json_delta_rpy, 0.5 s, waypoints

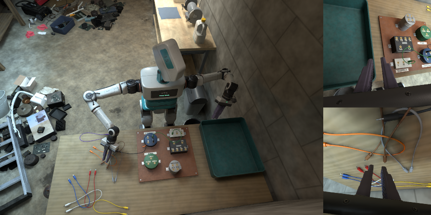R 514 -487 70, 53 -37 -76, 60 80 2, 20. L 354 365 272, 44 -36 -82, -1 -92 40, 20. Base. Camera 892 -193 1411, -50 12 -86, 15 99 6

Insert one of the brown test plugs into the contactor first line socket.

{"right": {"position": {"x": -8.1, "y": 28.5, "z": -17.3}, "rotation": {"roll": -5.4, "pitch": -5.5, "yaw": 7.7}}, "left": {"position": {"x": 0.1, "y": -0.1, "z": 0.0}}}
